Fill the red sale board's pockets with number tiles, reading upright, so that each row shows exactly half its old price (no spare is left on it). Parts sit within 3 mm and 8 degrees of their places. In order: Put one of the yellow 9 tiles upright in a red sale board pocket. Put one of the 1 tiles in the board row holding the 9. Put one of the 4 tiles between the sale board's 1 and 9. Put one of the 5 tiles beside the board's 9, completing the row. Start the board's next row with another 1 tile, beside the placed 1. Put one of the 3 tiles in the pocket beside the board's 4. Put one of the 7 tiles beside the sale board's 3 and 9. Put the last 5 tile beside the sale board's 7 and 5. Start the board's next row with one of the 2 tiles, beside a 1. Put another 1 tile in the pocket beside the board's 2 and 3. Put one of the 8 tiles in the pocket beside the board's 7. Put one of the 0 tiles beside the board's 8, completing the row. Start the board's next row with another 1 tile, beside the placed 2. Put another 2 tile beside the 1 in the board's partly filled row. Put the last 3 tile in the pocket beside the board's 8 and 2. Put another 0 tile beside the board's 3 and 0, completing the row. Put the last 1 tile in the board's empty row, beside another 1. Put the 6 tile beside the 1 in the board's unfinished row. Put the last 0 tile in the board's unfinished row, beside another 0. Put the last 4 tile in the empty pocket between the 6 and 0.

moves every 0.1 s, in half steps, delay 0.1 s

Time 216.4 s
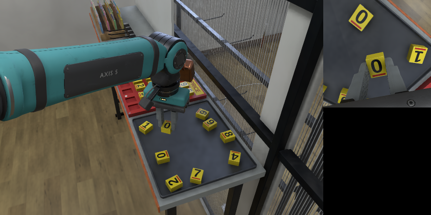C540 R496637390500600500403500526027

R480498547500424500500
R480498547501424501500
R480496547501422501500
R479498546501422501500
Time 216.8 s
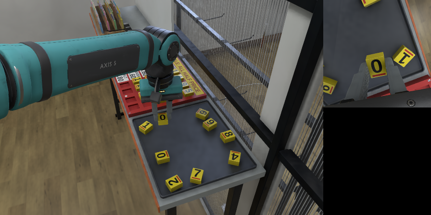C540 R493637398500600500402500478027

R479498546500422500500
R479498546500424500500
R479496546500424500500
R479496546501424501500
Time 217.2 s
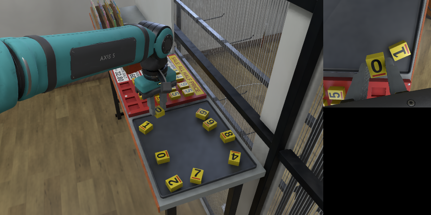C540 R489637407500600499424500435027

R480498547501424501500
R480498547501424501500
R480498547500422500500
R479498546500422500500
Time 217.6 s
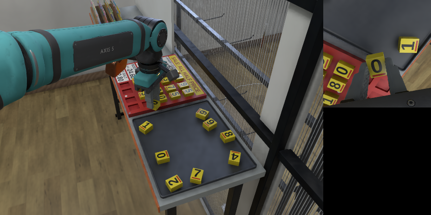C540 R486637416500600500462500408027

R480500547500424500500
R480506544500424500500
R482516543500426500500
R483526536500432500500
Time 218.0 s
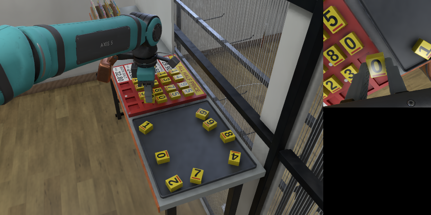C540 R482638424500600500509500400027

R488532524500452500500
R493528510500474500500
R496518502
hold
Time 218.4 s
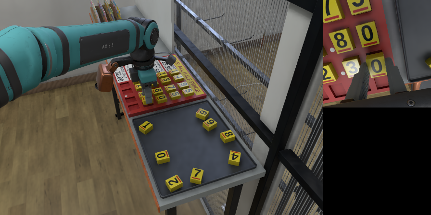C540 R481644427500600499531499405027

hold
hold
R497500500501498499500
R499504501
R497508500
